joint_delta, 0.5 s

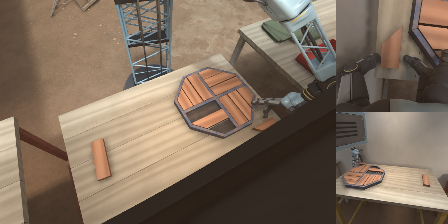R joints -31 95 30 39 124 -67 45, 748 474 839, 9 -33 -94, -95 -30 1, 64, tips 0 -45 176, 30 125 157, 0 42 178, -30 124 157. Torso joints 789. Base. Camera 983 -106 1586, -47 12 -88, 22 97 1

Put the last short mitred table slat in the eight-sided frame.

R486542515406517451448473t500509499i500500500m500492500r500499501 B500500499
